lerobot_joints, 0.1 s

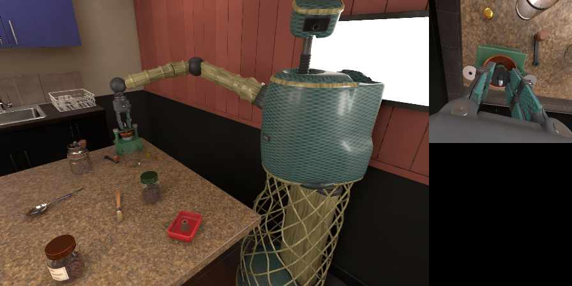R joints 120 56 49 77 110 79 -91, 827 -555 171, 0 0 -100, 97 26 0, 33. Torso joints 806. Base. Camera 730 838 637, -29 -86 -41, -95 32 0
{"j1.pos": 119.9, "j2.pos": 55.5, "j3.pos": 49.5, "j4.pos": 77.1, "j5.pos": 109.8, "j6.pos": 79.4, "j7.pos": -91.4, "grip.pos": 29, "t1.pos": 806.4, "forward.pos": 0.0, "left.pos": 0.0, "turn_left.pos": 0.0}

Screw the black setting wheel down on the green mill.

{"j1.pos": 120.4, "j2.pos": 55.3, "j3.pos": 48.6, "j4.pos": 77.1, "j5.pos": 110.4, "j6.pos": 79.1, "j7.pos": -81.6, "grip.pos": 0, "t1.pos": 806.5, "forward.pos": 0.0, "left.pos": 0.0, "turn_left.pos": 0.0}
